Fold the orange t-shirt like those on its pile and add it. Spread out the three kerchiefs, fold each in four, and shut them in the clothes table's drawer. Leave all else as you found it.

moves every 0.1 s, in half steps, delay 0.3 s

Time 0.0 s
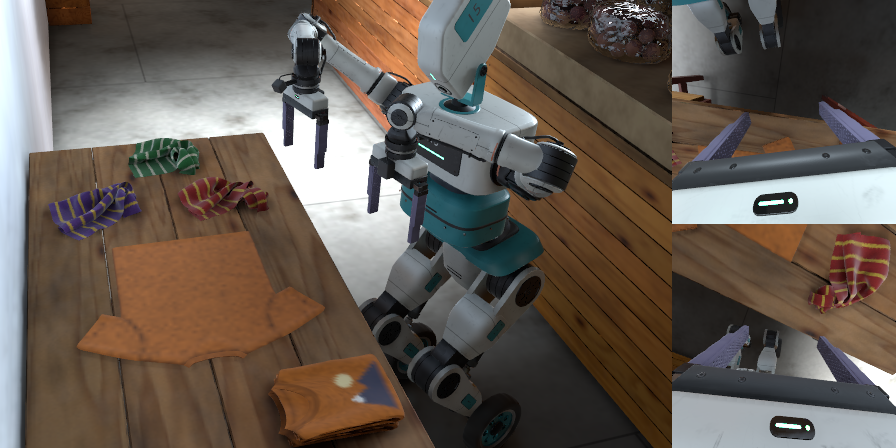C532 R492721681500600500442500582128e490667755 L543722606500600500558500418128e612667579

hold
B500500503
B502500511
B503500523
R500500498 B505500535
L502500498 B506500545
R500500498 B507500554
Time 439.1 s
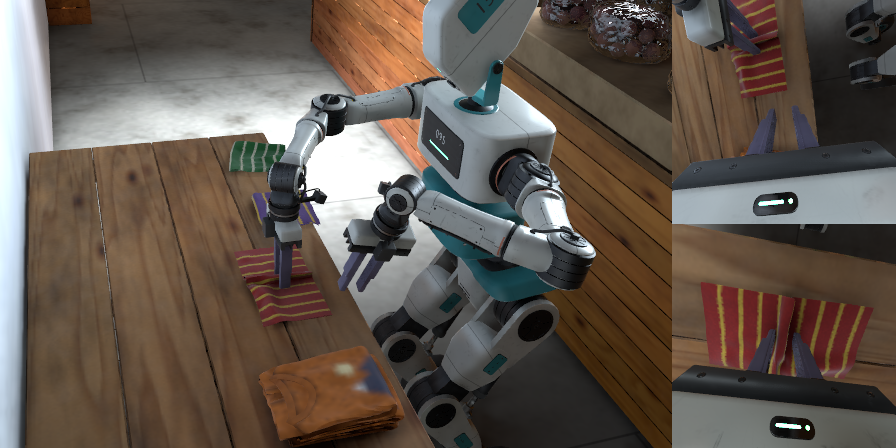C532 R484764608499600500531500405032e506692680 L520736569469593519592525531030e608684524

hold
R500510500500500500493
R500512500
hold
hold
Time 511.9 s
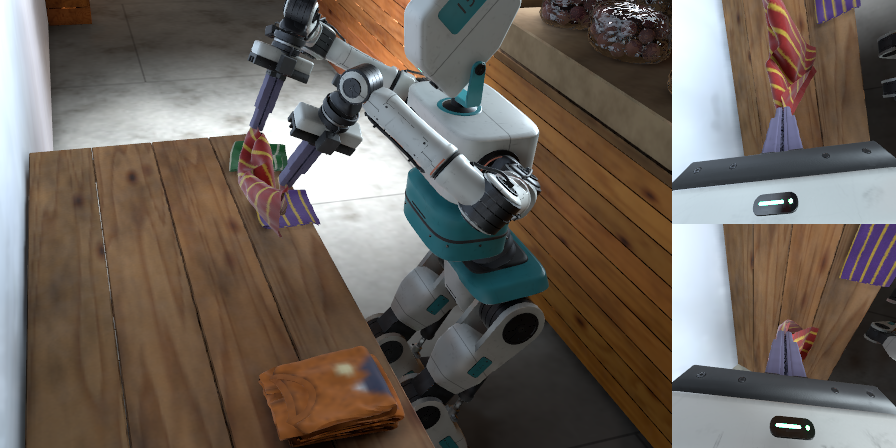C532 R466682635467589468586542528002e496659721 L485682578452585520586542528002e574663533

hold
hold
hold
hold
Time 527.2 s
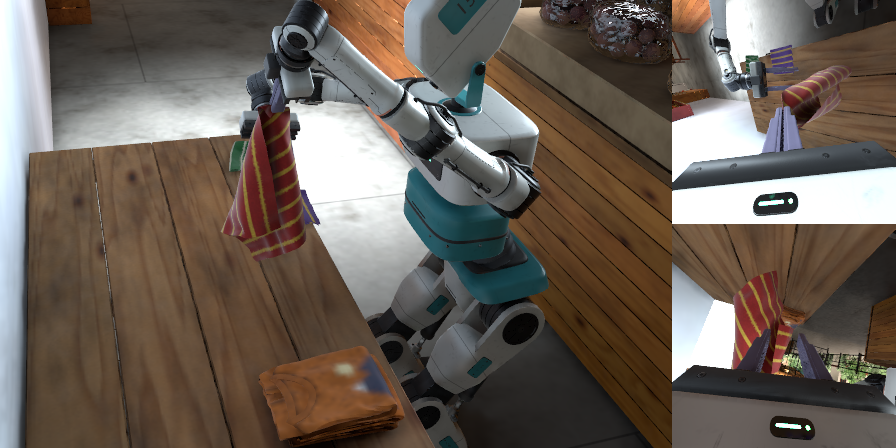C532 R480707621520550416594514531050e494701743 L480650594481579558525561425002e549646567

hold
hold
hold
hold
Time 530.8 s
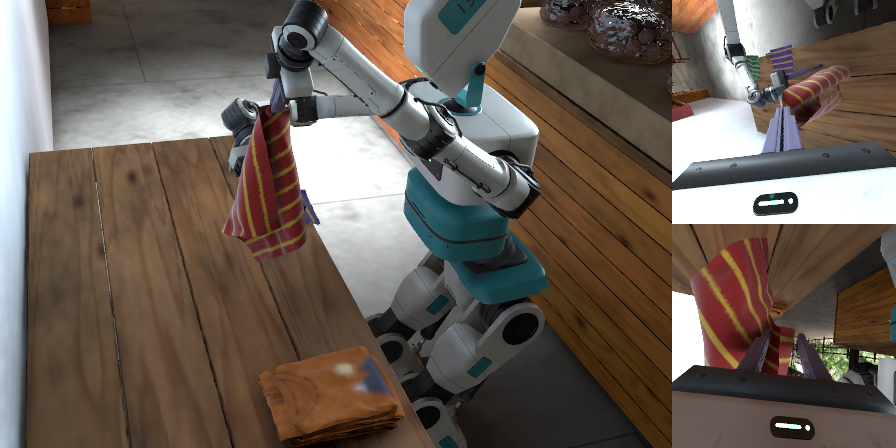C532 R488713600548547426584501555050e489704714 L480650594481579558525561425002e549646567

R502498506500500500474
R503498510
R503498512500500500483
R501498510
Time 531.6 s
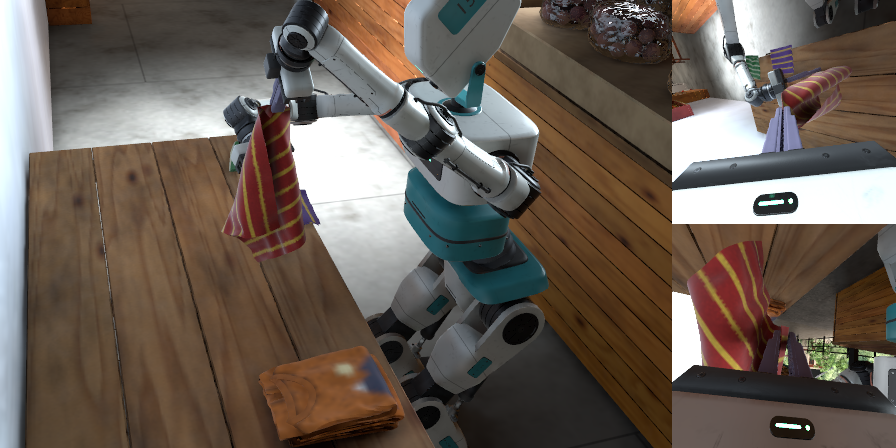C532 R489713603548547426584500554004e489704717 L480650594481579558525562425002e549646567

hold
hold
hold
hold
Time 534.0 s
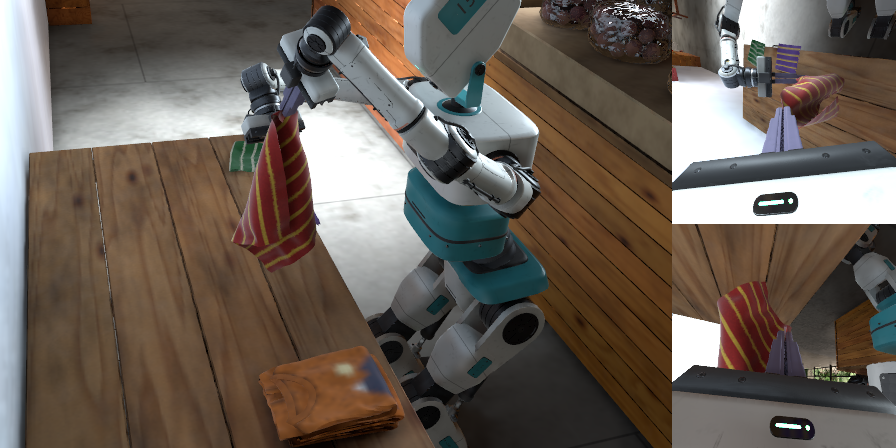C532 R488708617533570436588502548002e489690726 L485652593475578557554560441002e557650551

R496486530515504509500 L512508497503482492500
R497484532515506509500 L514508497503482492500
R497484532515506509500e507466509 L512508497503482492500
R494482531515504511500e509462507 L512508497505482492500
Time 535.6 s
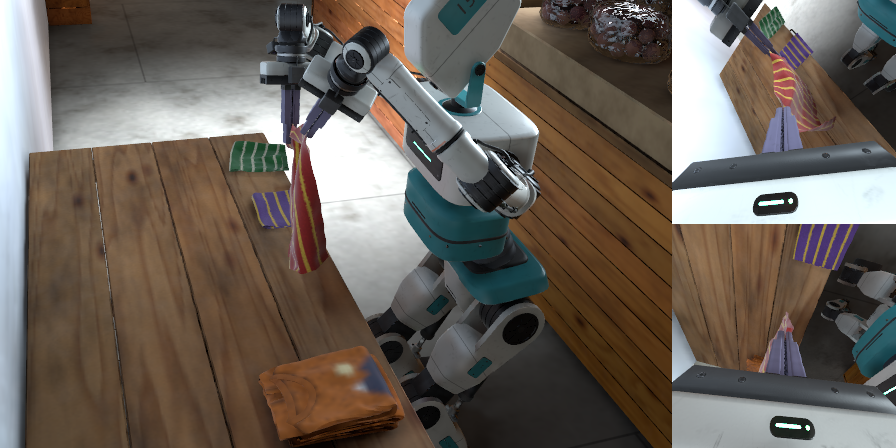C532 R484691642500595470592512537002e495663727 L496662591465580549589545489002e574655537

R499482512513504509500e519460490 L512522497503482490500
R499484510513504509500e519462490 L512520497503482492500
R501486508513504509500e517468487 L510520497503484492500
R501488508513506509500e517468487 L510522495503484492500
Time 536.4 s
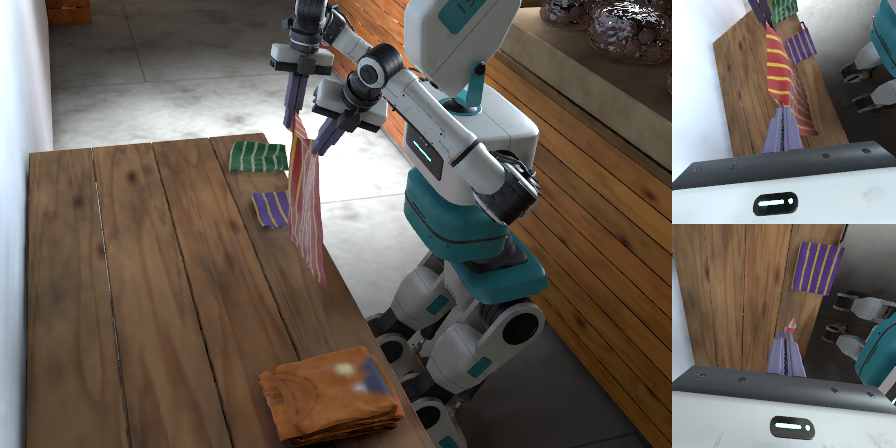C532 R484685647485598489593518533002e501650722 L500670589464582544593533515002e580658533

R502496504511504507500e519476486 L508520499504488494500
R502498502511504507500 L508522497502490494500
R502498500509504507500e517480485 L508520497502494496500
R502498500509504507500 L508518497
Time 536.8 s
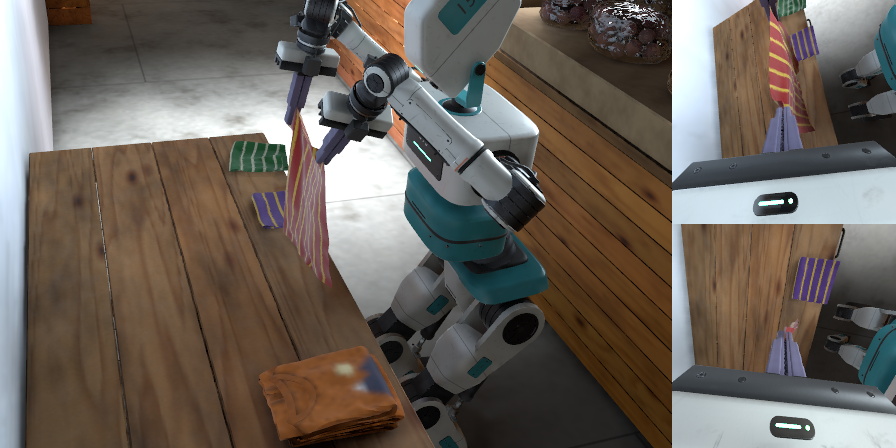C532 R485683648478597500592521532002e506643718 L503676589463583542592528527002e584660531

R504498500508502505500e517480487 L508518497
R502500500508502505500 L506518498
R502502500506502506500e517482489 L506518500
R502502500506502506500 L506514500
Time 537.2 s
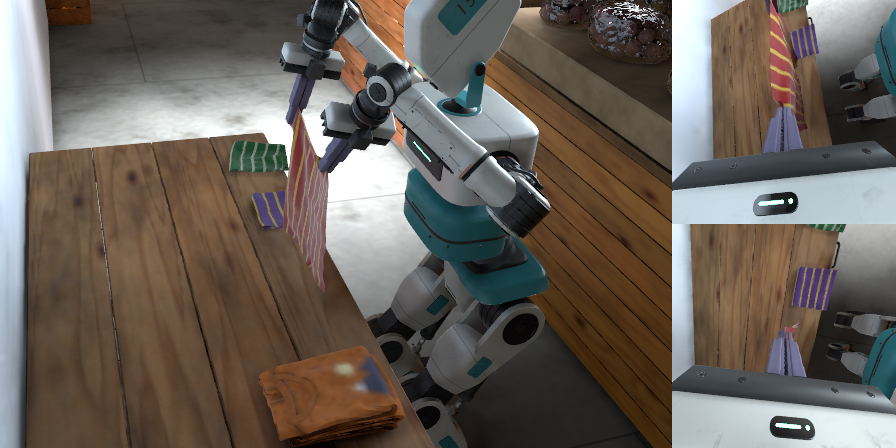C532 R485683648473596507592524531002e510639715 L504680588463583541592526530002e586662529

L504508500
hold
hold
hold
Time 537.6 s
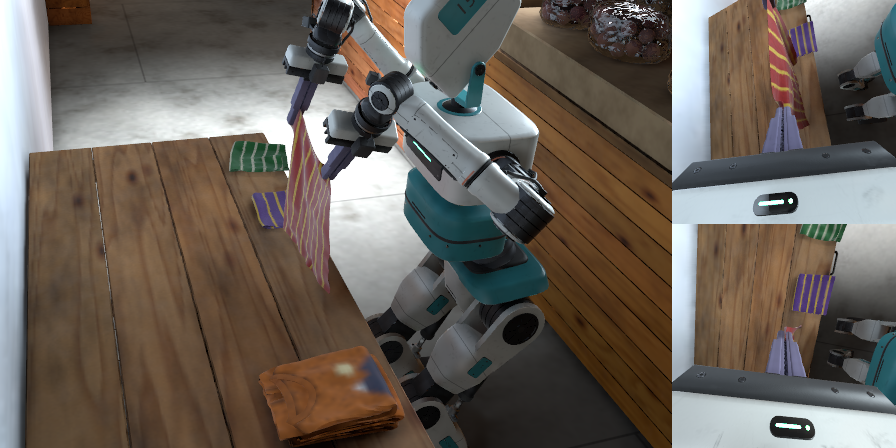C532 R486683648469594512592526531002e512636713 L506683588463583541592526530002e587664528

hold
hold
hold
hold
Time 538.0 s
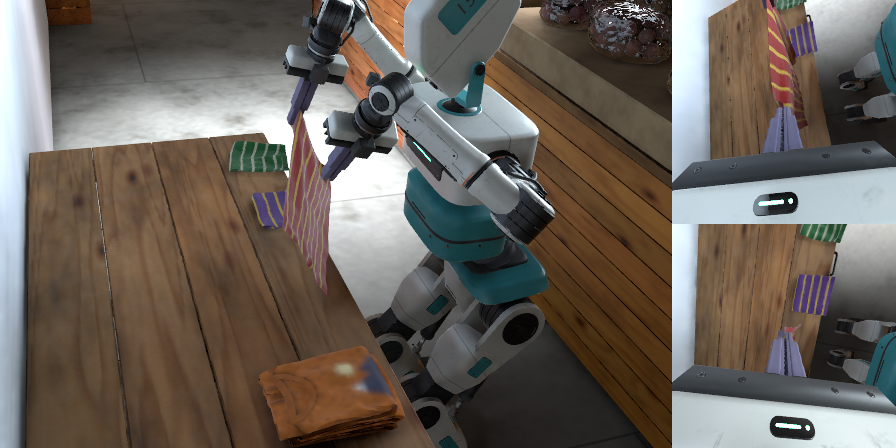C532 R486683648470595512592526531002e512636713 L506683588463583541592526530002e587664528

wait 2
R519500507500502498500e519484509 L518500505
R539502513e531472516 L537502511500498498500
R547500514500500498500e526478518 L547502514500498496500
R543502515 L543502513
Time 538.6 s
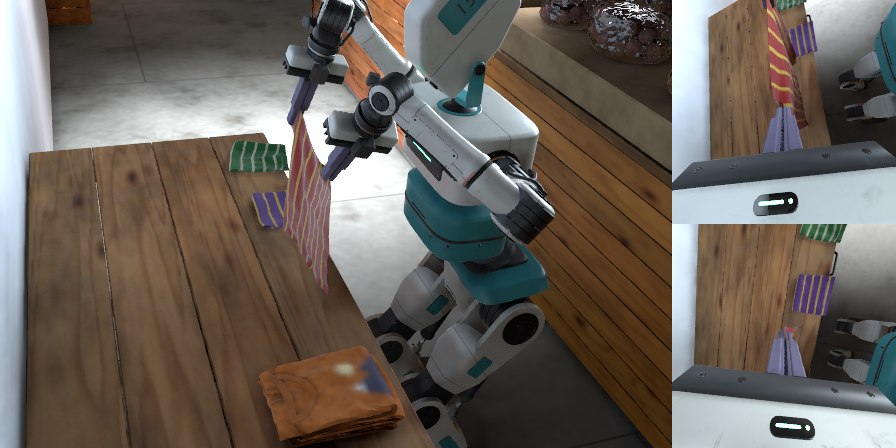C532 R487683648470595512592525530002e514635713 L507683589463583541592526530002e588664528

R541506513502500496500 L539504513500500496500
R543506513502502496500 L541506513
R543506513502502496500 L543508513502500496500
R543510513502500496500 L543512513502500496500e526506496
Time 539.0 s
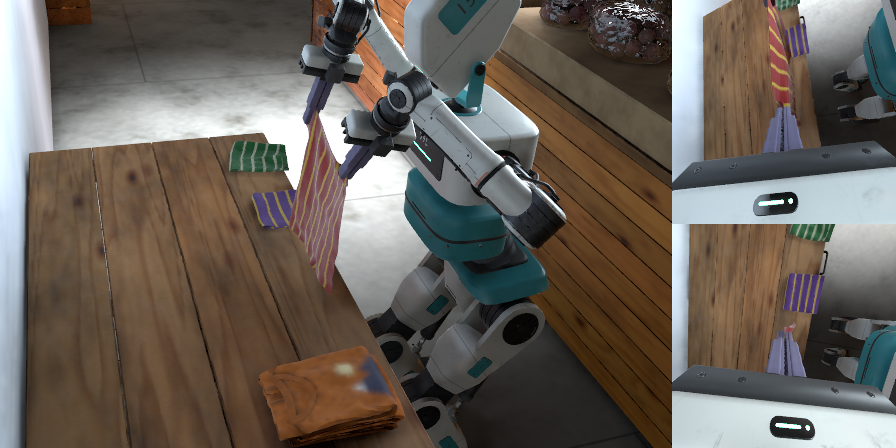C532 R497684651472595512592524531002e518632717 L516684592465584541592524531002e593665527

R543518513502500496500 L543518515502500496500
R543524515502500496500 L543522515502500496500
R537526513502500494500 L539526511502500494500
R531530510 L531530510
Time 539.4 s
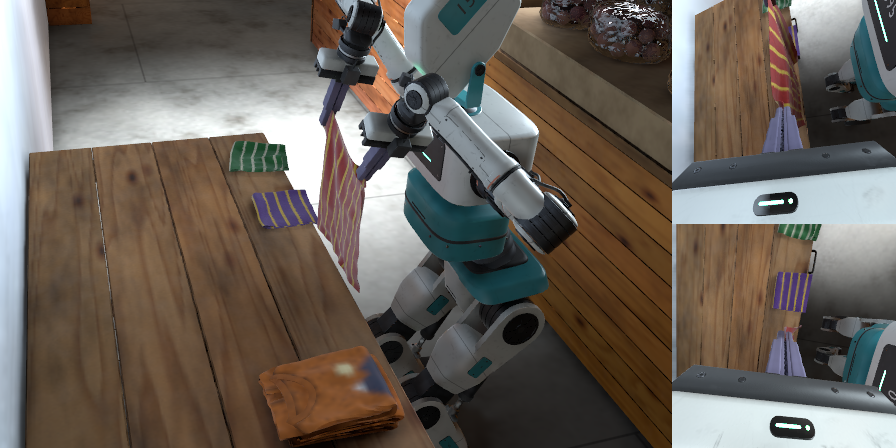C532 R505686654474596513593521530002e519631719 L525686594466585541593522531002e597666526

R523532506500500496500e498500504 L521534506502500496500
R514534503502500496500e496502502 L514536505502500496500
R508540503502500496500e492506499 L510540503502500496500
R506546504502500496500 L506546502500502496500
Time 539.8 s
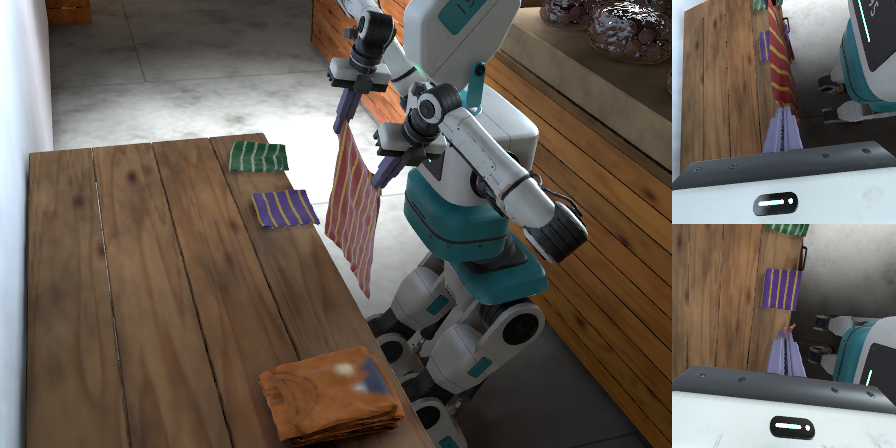C532 R513693657477596514593518531002e519631722 L533693597469585542593518532002e602671524

R506546502500500496500 L504546502500502496500
R504546500500500496500 L502544500502500496500
R498542498 L500542498
R492538497500500498500 L494538496500500496500
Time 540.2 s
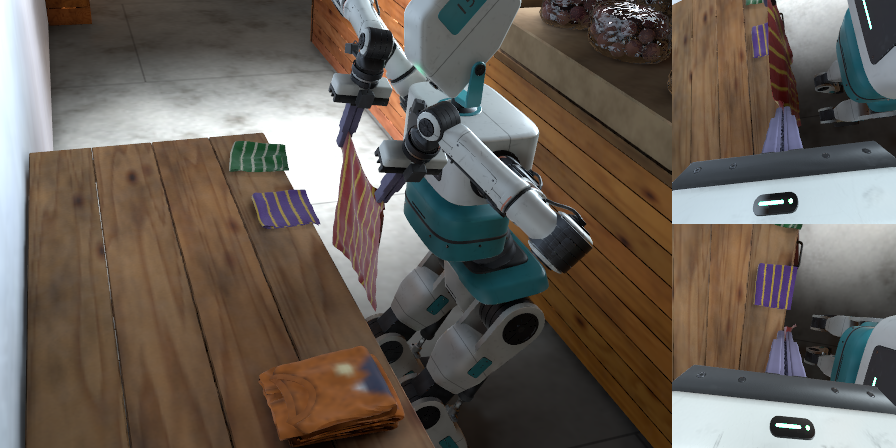C532 R515702657479597515594515531002e517633721 L534702598472586543594516531002e604675523

R484534495502502496500 L484534495
R473532492 L471534492502500498500
R465532489500500498500 L467532489502500498500
R463530489500498498500 L465530487500500498500
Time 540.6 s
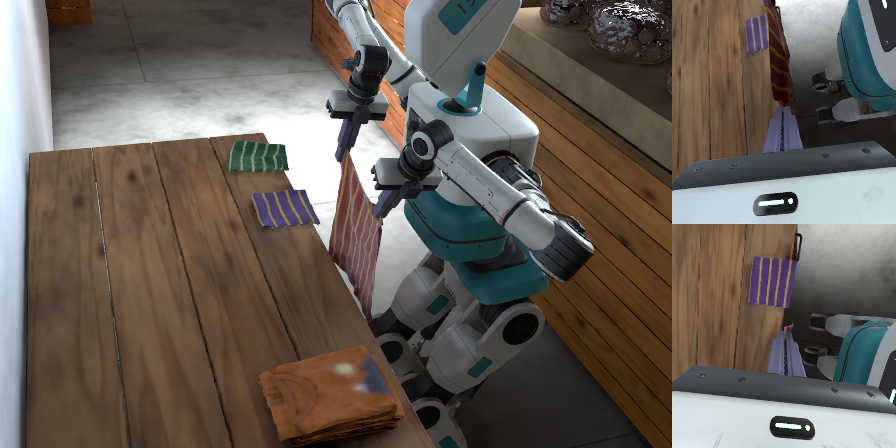C532 R513711657482597516594513530002e513636719 L533711597474586543594513531002e605678522

R463528489500500498500 L463528489500500498500
R463526489500500498500 L463526487500498498500e482494501
R463524487 L463524487
R461524487 L461522487500500500500
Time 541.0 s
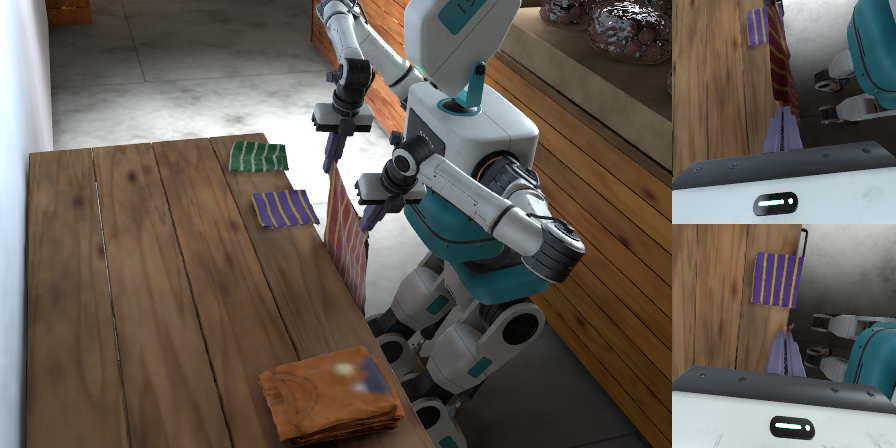C532 R506717655484597516595511531002e509640718 L526717595475586544594511531002e602679522

R459524487500500500500 L459524485
R457522487 L457522485
R457520485500500500500 L457520485500498500500
R457518487 L457518485
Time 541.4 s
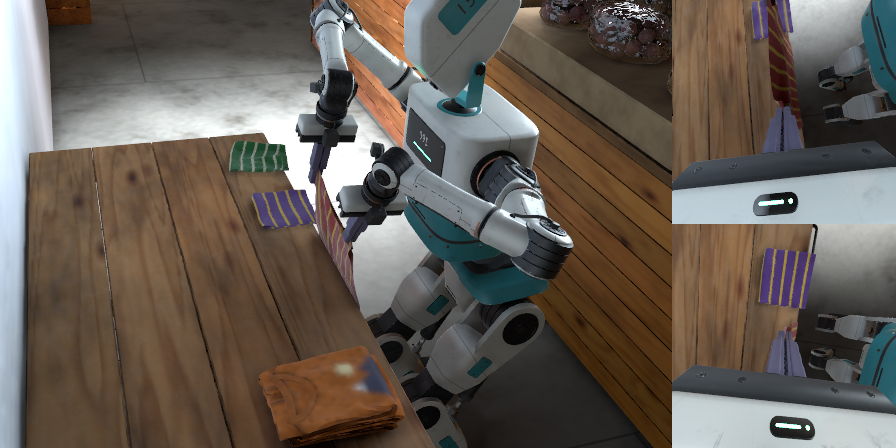C532 R497723651485597517595509531002e504645714 L516723591477586545595510531002e595678523

R457518487 L457518485500500500500
R459518485 L459518487
R459516485 L459516487e474494506
R457516487498500502500 L459514485498500504500
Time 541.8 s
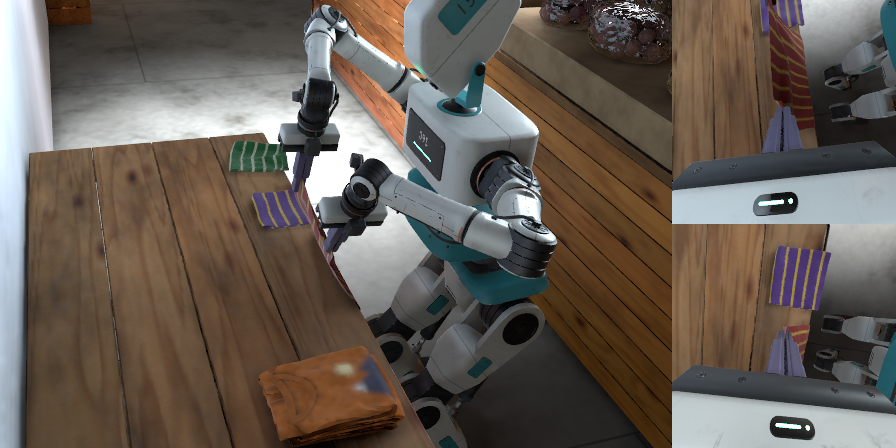C532 R488727649485597517595509531002e502648712 L508727589477586545594509532002e590678523

R457516487498500504500 L457514485
R459514487 L457516487
R459512487498500504500 L459514485498498502500
R459512487 L459512485498498504500
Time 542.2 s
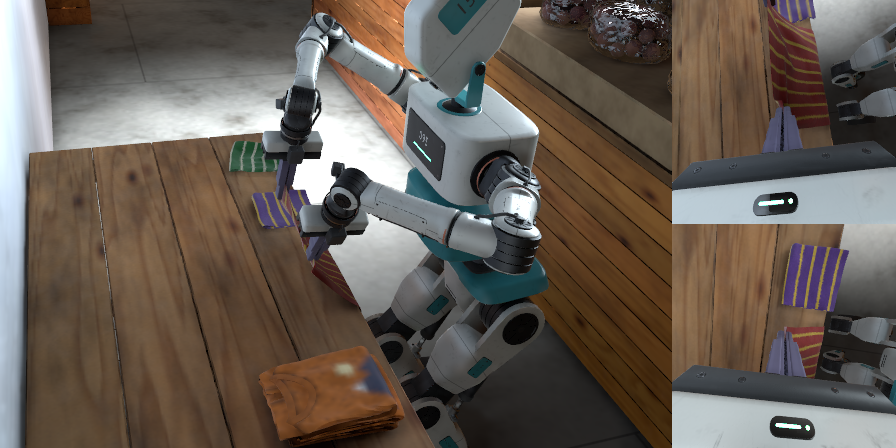C532 R478731645484597516595510531002e499653708 L498731585476586544594511531002e583678525

R459510487498500504500 L461510487498500504500
R461510487 L461508487498500504500
R463508487498500504500 L461508487498500504500
R463508489498500504500 L463506487498500506500
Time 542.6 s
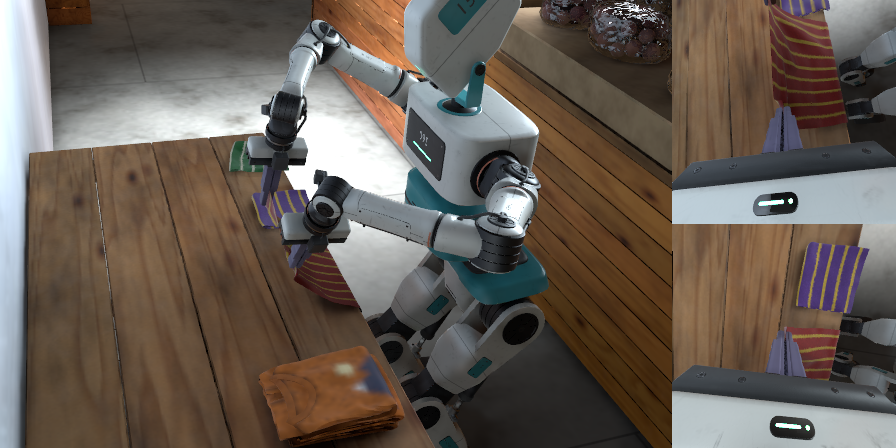C532 R469734642482597516594513531002e498657704 L489734582474586544594512531002e576679526

R465506489498500506500 L465506489498498506500
R465504489498500506500 L465506489498498506500e485498507
R465504491498500506500 L465504489498500506500e481496510
R467506491496500506500 L467502489496500506500
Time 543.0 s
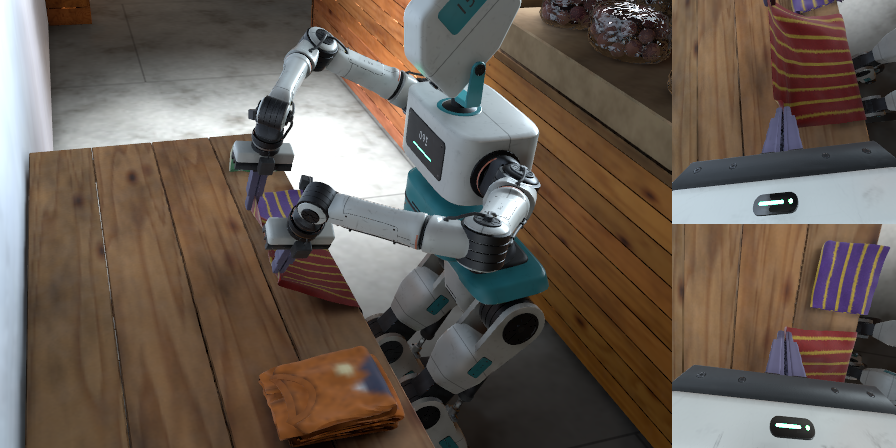C532 R462735640480597515594515530002e497659702 L481735580472586543594516531002e573679528

R467504489496500506500 L469504490496500506500
R467502491498500506500 L469504488498500506500
R471502490498500506500 L469502488498500506500
R473502490498500506500 L473502490498498506500
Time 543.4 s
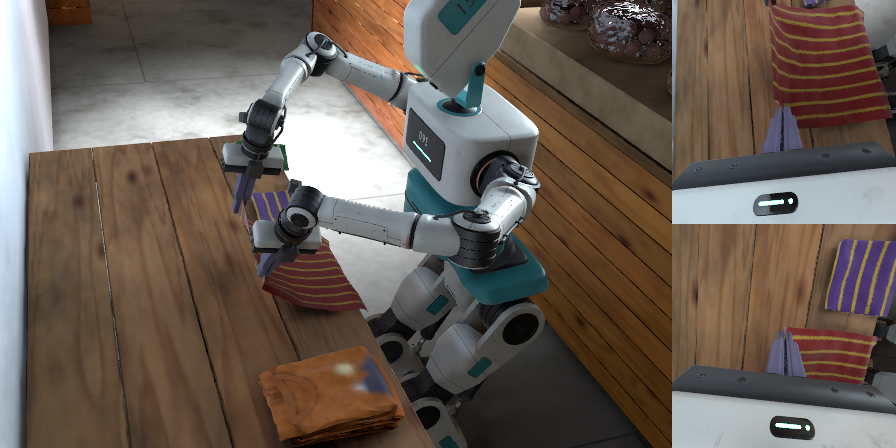C532 R453736637475596513593520530002e496662698 L473736577468585541593521531002e568679530

R482500495 L484500495
R494500498
R500500500498500502500
hold
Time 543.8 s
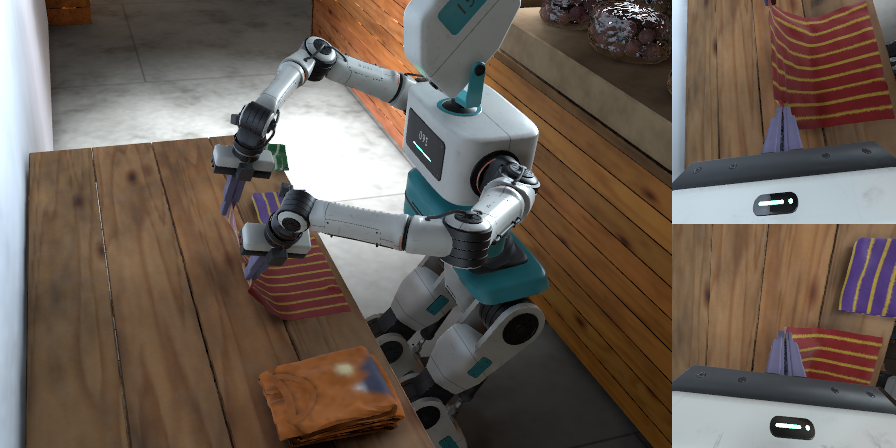C532 R448737635472595513592523530002e496663696 L468737575464584541592524531002e565680531

hold
hold
R516500505500500504500e505484510 L516500505498500504500
R533500509499500508500e508470525 L533500511497502510500
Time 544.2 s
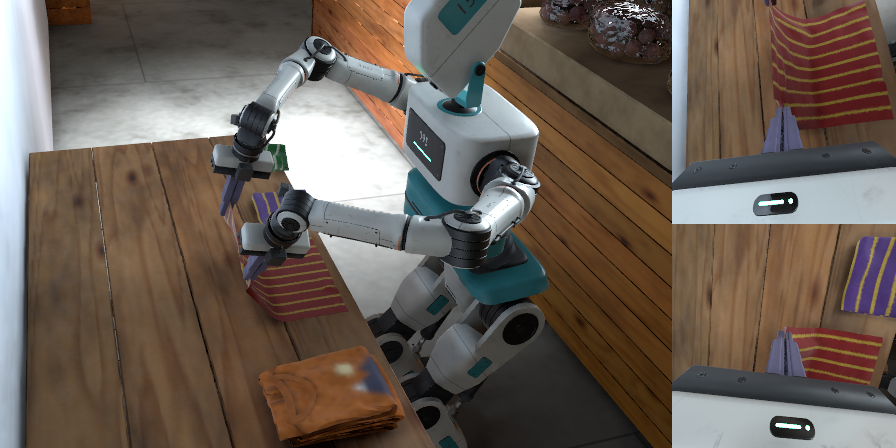C532 R448737635471595512592525530002e496663696 L468736575464584541592524531002e565680531

R541498513497500510500 L539500513495502512500
R539500513497500510500 L537502513497500510500
R535502511497500510500 L535504513497500510500
R535502511497500510500 L537502511497500510500
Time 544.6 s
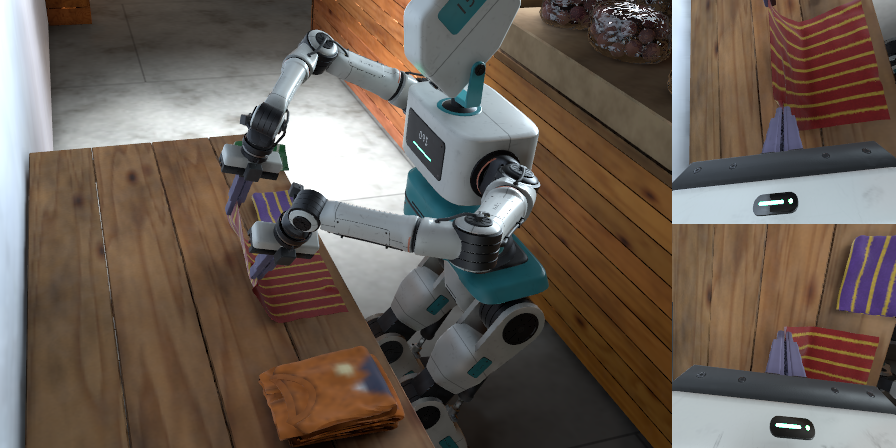C532 R454736637466593511591530530002e497658701 L473736577459583539590531530002e572680528

R537502513497500510500 L537504511497502510500
R537506511497500510500 L535508511497502512500
R535510511497500512500 L535512511497500512500
R535514511497500512500 L537514511497500512500
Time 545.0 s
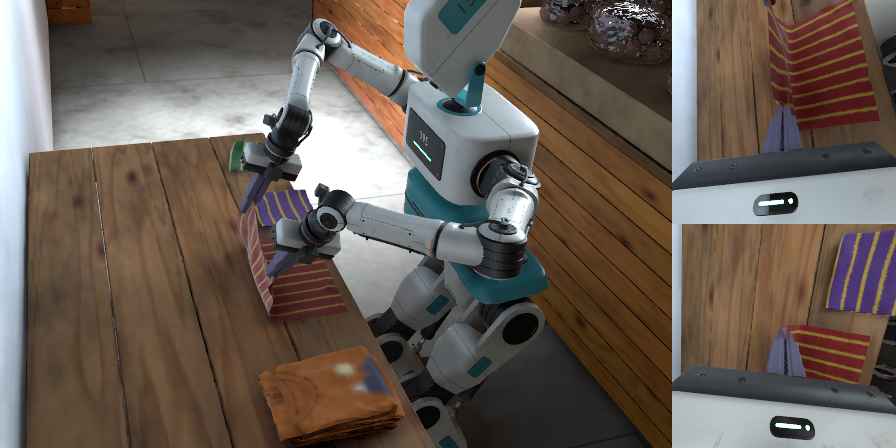C532 R462737640458590508588538529002e499654706 L481737580453580537588539528002e582681524

R533516511495500512500 L535518511497500512500
R533520511495500510500 L533520511497500510500
R531520510497500510500 L531520510495502510500
R529518508497500512500 L529520510495502512500
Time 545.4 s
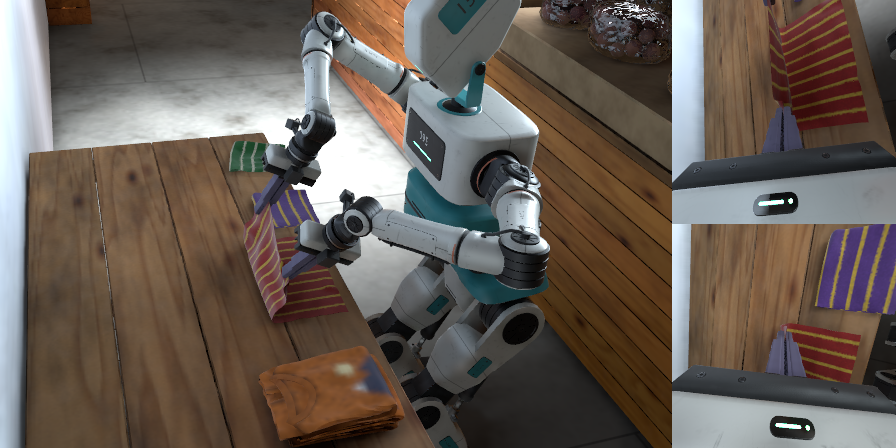C532 R469740642449586505584547528002e500651707 L489740582445576534583548527002e591684522

R527518508497500512500e509492481 L527520508497500512500
R527522508497500510500 L527520508497500510500
R525524508497500510500 L525522508497500510500
R523524508497500510500 L523524508497500510500
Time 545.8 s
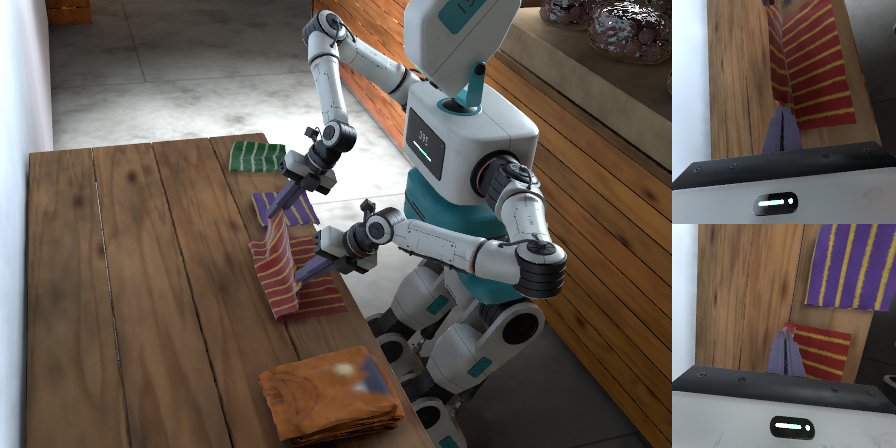C532 R475744644443582503580555526002e501650706 L495744584439572533579555525002e597687521

R523522508497500510500 L523524506497500512500
R521522506497500512500 L521522506497500510500
R519522507497500512500 L519522507497500510500
R519520507497502510500 L516520505497500510500
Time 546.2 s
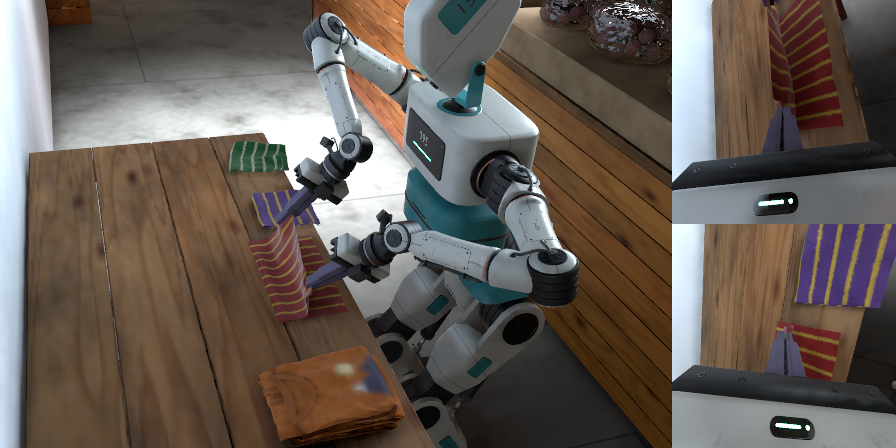C532 R481749646436577500574562525002e502650700 L501750586432567530574563524002e605692521

R519518507499502508500 L516520505497500508500
R516518505498500506500 L516518505496500506500
R514518505498500506500 L514518505498500506500
R514518505497500508500 L514518503499500508500
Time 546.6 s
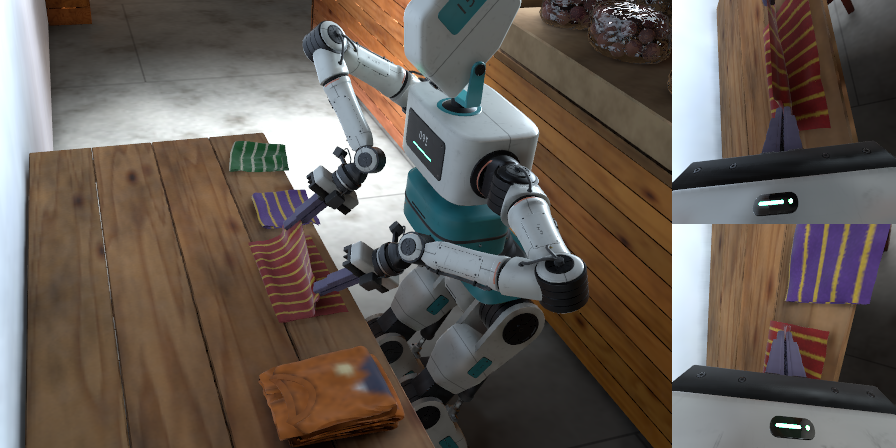C532 R485753647430572499570568523002e502652694 L504753587428563529569569522002e609694521

R512516505497500508500 L512516503497500508500
R512514503498500506500 L510514503496500506500
R506508502
R502504502500500502500 L502504500
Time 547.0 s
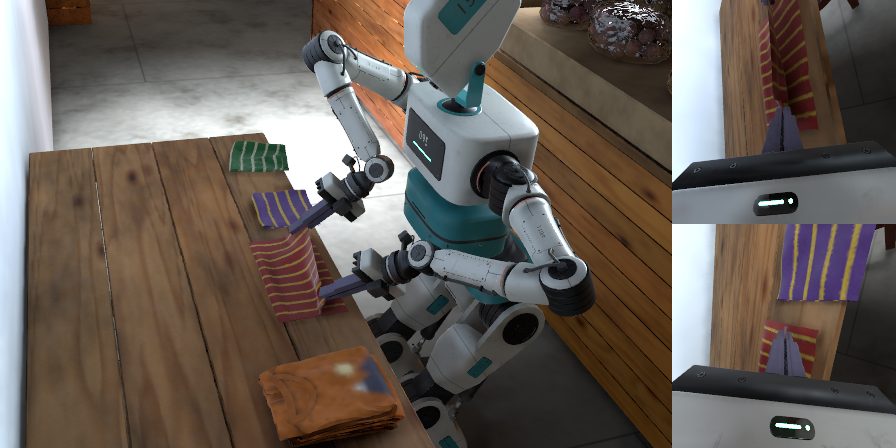C532 R488757648426568498566572521002e502656688 L507757588425559528565573521002e612696521

hold
R500500500 L500500500
hold
R498498498498500500510 L498498500500500502508
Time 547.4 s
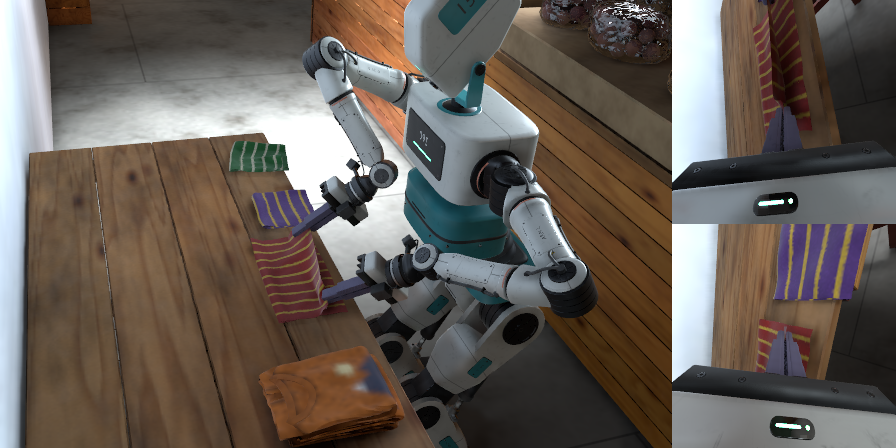C532 R489759649425566498564574521002e502659684 L508759589424558527564574520002e612696522

R494496498498500500508 L496494500502500502500
R494492498500498500518 L496490500502498500518
R494490496e506488504 L496488500
R496492498500500500516 L496490500502500496500
R498494500 L498492500
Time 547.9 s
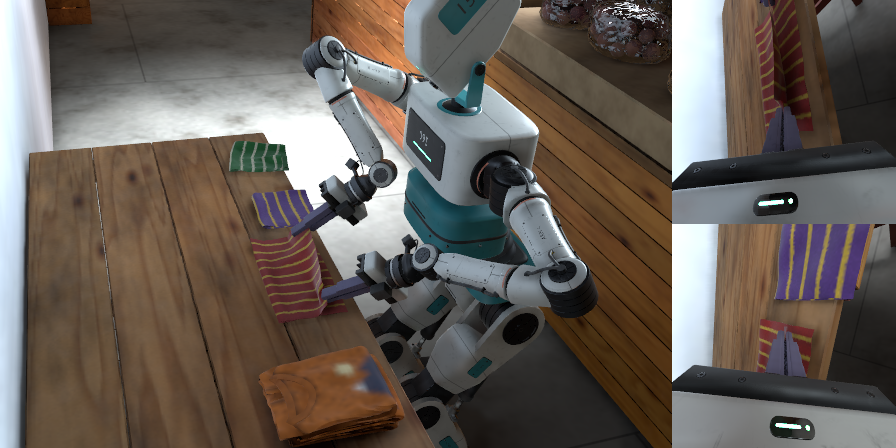C532 R488758649425566497564574521002e502658685 L508758589423558528563575521012e612696522

R500496500 L498494500502500496500
hold
L500500500500500500503
hold
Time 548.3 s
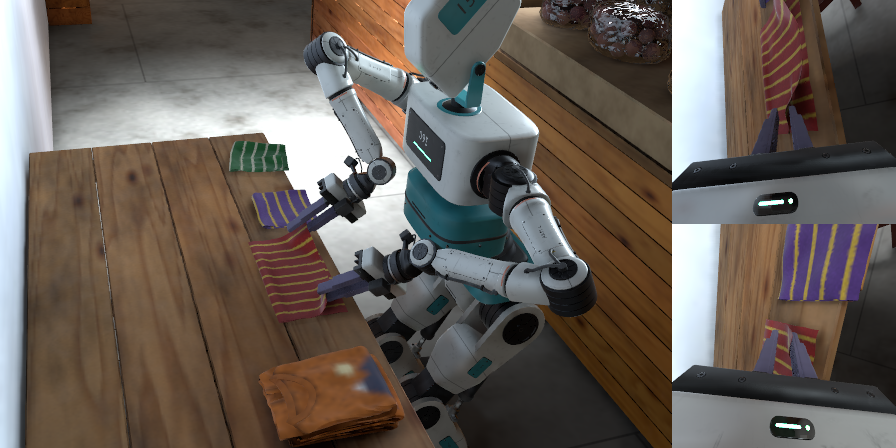C532 R488756648425566497564574521022e503656686 L507756589425559528565572522020e612696521

hold
hold
hold
hold
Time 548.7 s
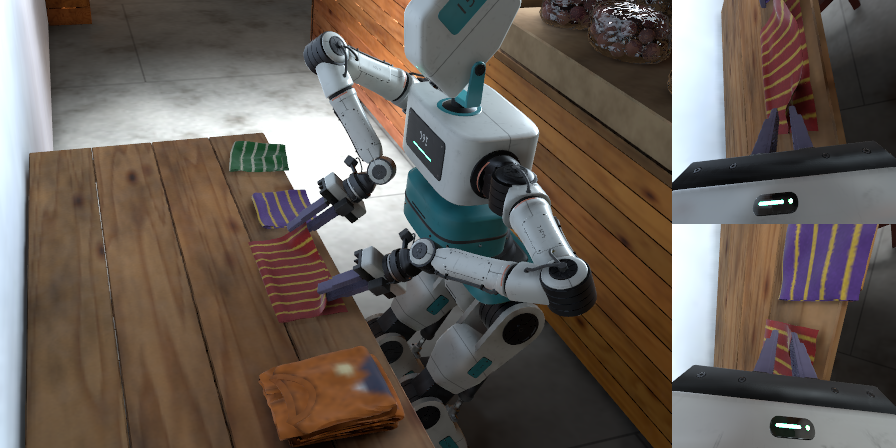C532 R488756648425566497564574521022e503656686 L507756589425559528565572522023e612696521

R512500505 L506496500502500494500
R523498508500500498500 L512490501503502486500
R525498508502500496500 L512486503505500484500
R523498508502502494500 L510484503505500484503
R523498508502502494500 L510482503505500482500
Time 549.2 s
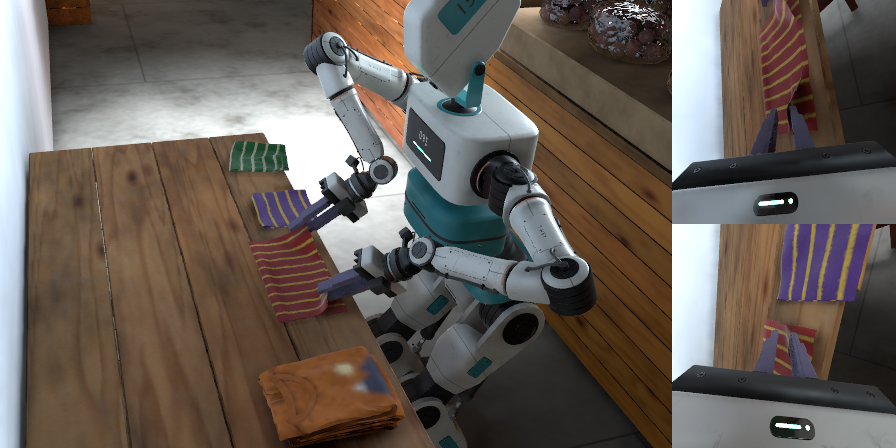C532 R490756649425566497564574521022e503656686 L508755589428563529569569523023e613695522

R525496508503500492500 L508480503504500480505
R525494508503500492500e501496508 L506478504506500479500e484480499
R521494506501500492500e505490508 L506478504507502481500
R512496503 L504484502
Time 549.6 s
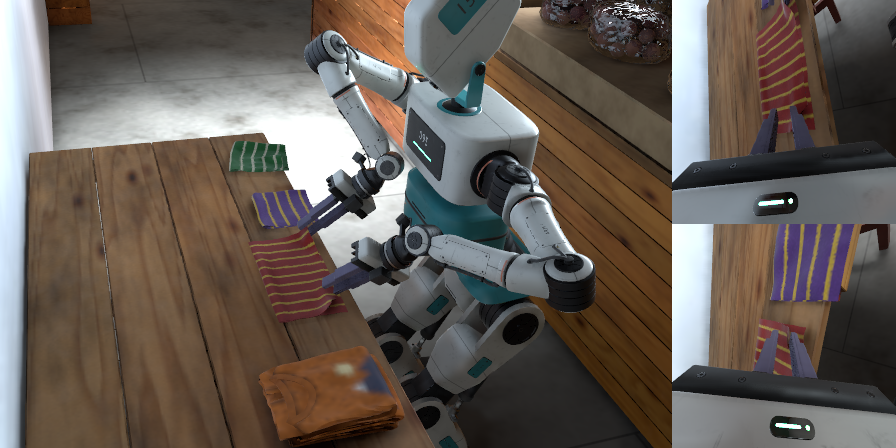C532 R495756651428569498567571522022e503655686 L510752589436570531576559525023e612693521

L502496502502500496500
hold
hold
hold
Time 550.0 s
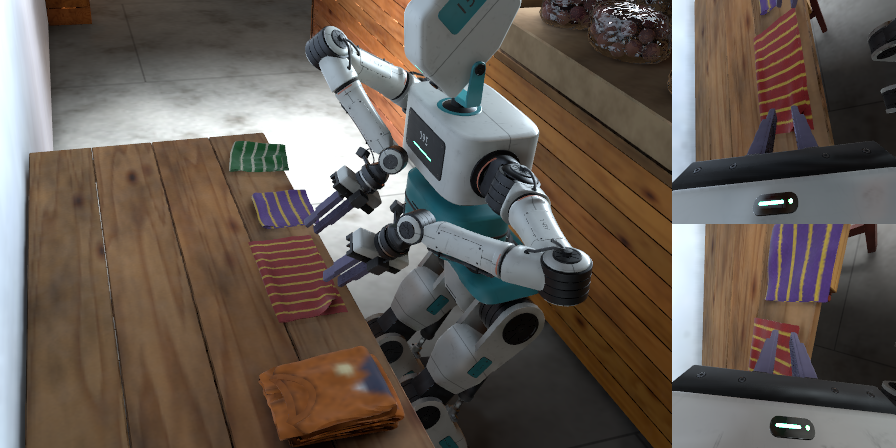C532 R499755652431572499570567523022e504653688 L512748590443575534582550526028e609690521

hold
R500492504501498492503 L494492504499488492507
R501482508501496486500 L489486511501478484514
R499480510499496482500 L487484517499474482500
R499480508499496482505 L487486515498472480521
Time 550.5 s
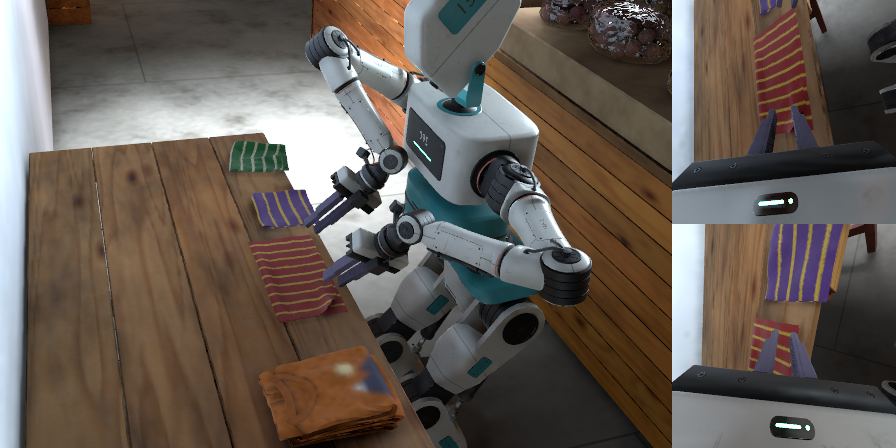C532 R499754652433574499572566523022e503653690 L511747590444577532583548530028e606689521

R499480510499496482500 L487486515498472480500
R497480510499494482500 L487488515500474480511
R497482510499494482500 L487492517500474480500e430460524
R495484510499496484504 L487494517500472480508
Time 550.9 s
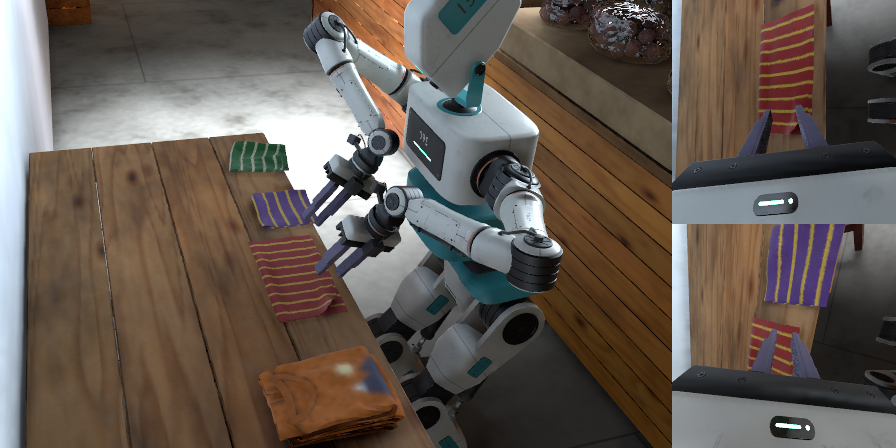C532 R498750654442581497578557525027e502650702 L509744593450584522582537544049e594684522

R495486512499496484500 L487498517499472482500
R495486512497496486500 L485500517501472484507
R493486513493496489500 L485502517501472484500
R491486511493496491500 L485502519501472486508
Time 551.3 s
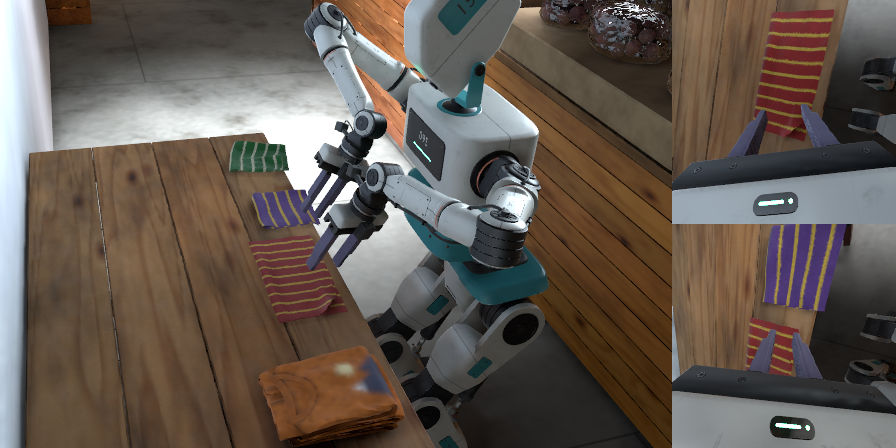C532 R497746657455589493585545528031e502649721 L505743597461591512574524563064e575675528

R489486513493496492500 L483502519503470486500
R487486513493498492504e512508551 L483502519503470486507
R487488515493498491500 L483504519503472486500
R485488515493496491505 L484506521501472486508
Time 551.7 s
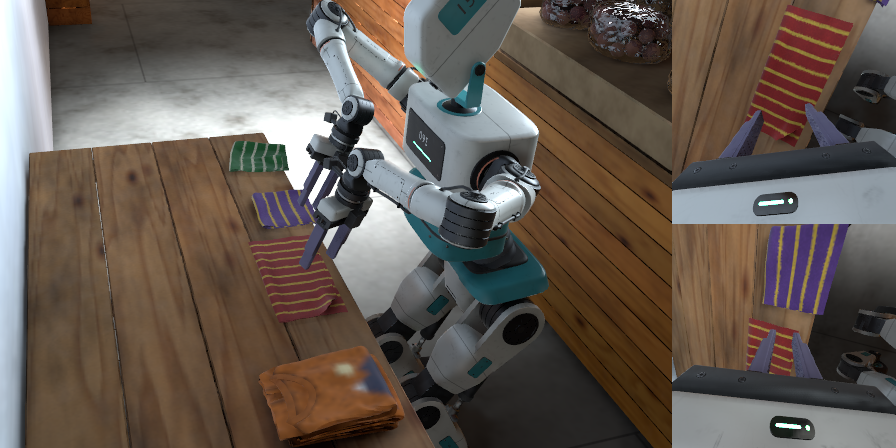C532 R495742659462592488587540529031e503652735 L502743601470595505561515578079e563671535

R483490515493496491500 L483506519501470486500
R481490516493498492507 L484506521503470488507
R481490516493498492500 L484508521503470488500
R481490518493496492508 L482510522501470486508
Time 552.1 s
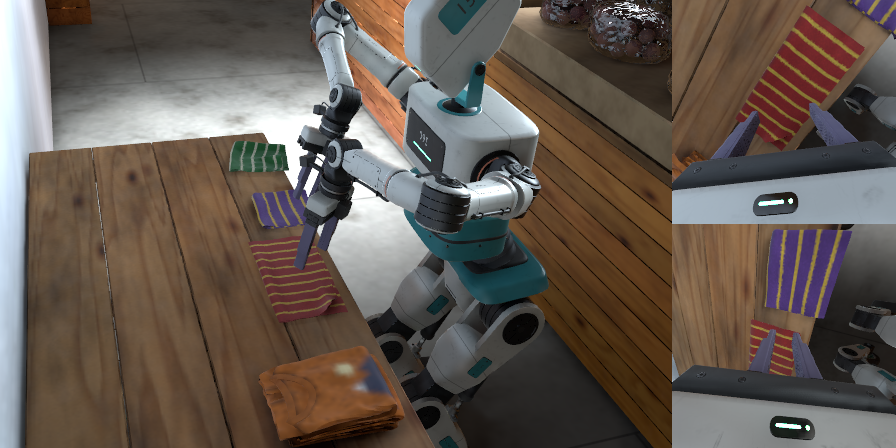C532 R492740663469593482589535529031e506656746 L498744606480598501543508590094e553669543

R479492518493496491500 L482510522501470486500
R479494518493496491500 L482512524503472486507
R479492518493496492500 L482514524503472486500
R479494518495498492500 L482516522501472488500e471506538
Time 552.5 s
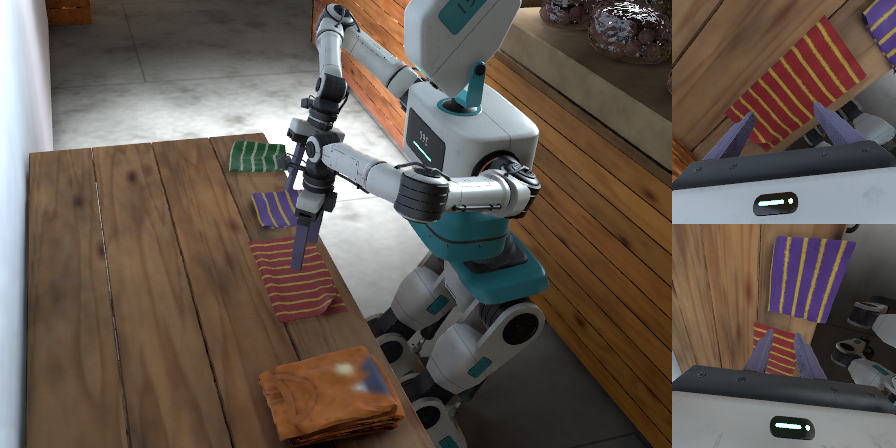C532 R488738666475594476590531530039e509661756 L494746611491600499521503598109e545670551

R487498511 L489510513501482492500e484502523
L496502504
R500498500500500500500
L500500500
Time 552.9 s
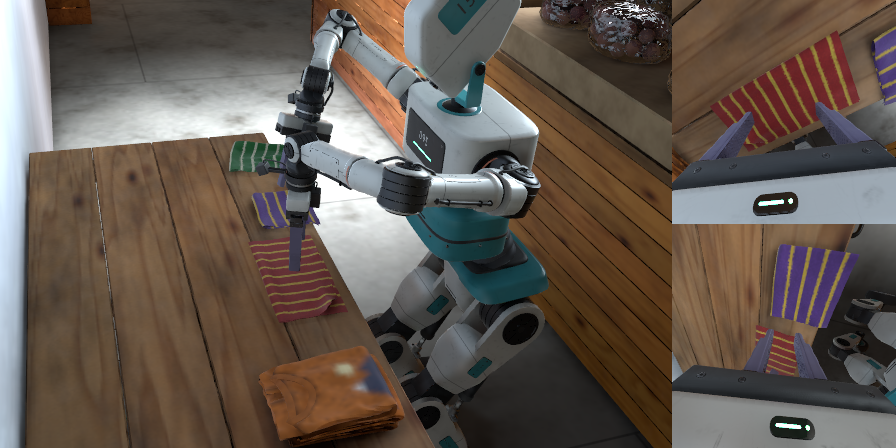C532 R484737670481594472591527530039e511665761 L491749615500600500503500600116e539671558

hold
L500502500
L500514500
L500526500
